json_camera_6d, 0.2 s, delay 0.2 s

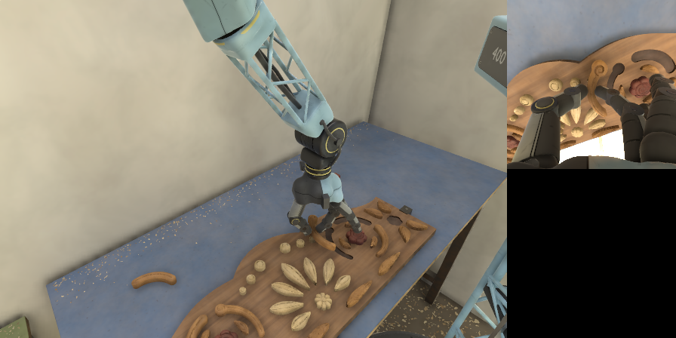R 159 151 797, 6 82 57, 98 -15 10, 11, tips 0 -19 176, 30 106 171, 0 15 178, -30 105 171. Base. Camera 661, -4 -82 -56
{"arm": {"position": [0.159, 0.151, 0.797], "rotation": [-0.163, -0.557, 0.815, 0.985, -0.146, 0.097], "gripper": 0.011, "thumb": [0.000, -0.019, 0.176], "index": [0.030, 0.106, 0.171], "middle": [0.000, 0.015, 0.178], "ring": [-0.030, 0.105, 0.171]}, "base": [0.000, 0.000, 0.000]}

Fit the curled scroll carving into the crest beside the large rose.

{"arm": {"position": [0.219, 0.163, 0.789], "rotation": [-0.163, -0.556, 0.815, 0.984, -0.149, 0.096], "gripper": 0.000, "thumb": [0.000, -0.014, 0.174], "index": [0.030, 0.106, 0.170], "middle": [0.000, 0.009, 0.176], "ring": [-0.030, 0.105, 0.171]}, "base": [0.000, 0.000, 0.000]}
